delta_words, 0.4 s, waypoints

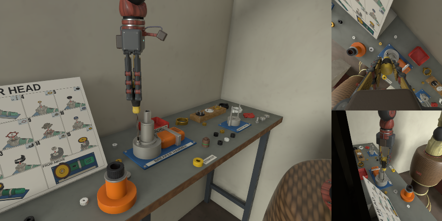R -88 177 611, 1 100 -1, 3 1 100, 31. Camera 411, 1 36 93, 100 -3 0

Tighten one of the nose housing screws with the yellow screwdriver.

R right 2 down 7 away 6 cw 55 close 9
